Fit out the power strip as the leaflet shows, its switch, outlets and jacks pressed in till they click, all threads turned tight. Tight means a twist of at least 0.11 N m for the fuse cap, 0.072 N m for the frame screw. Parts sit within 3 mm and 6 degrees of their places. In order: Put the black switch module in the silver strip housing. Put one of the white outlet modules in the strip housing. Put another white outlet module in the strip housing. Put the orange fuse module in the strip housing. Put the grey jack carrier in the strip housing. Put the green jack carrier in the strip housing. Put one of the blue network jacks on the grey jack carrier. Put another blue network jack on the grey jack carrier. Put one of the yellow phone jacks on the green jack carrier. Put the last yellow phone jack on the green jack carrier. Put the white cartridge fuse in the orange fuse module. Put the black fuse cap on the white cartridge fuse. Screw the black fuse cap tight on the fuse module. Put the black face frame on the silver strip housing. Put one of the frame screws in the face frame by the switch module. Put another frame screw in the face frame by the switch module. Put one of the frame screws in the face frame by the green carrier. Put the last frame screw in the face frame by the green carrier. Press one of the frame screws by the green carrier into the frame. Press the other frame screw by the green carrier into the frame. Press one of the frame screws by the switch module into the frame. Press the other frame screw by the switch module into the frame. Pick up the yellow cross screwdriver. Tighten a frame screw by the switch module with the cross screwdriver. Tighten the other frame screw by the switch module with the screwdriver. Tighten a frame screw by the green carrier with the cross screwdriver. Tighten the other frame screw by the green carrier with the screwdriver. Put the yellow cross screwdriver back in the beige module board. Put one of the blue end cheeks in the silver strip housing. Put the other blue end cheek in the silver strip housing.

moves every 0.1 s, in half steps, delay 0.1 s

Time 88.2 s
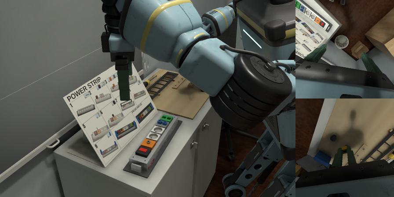C530 R558664583500600500402500478015e625574606 L486577396500600501500501400110e538555351

R454500407497524501500
R453500404497524501500
R454500402499524502500
R453500404500524500500
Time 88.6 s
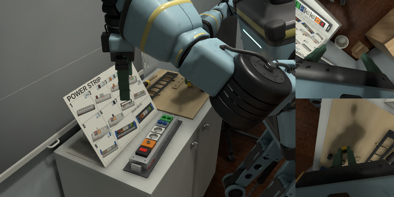C530 R548664562500600500400500496015e604578608 L486577396500600500500500400110e538555351

R453500404500524500500e378512481
R455500405500524500500e379512470
R453498404499524502500e383510461
R455500405497524501500e389514450
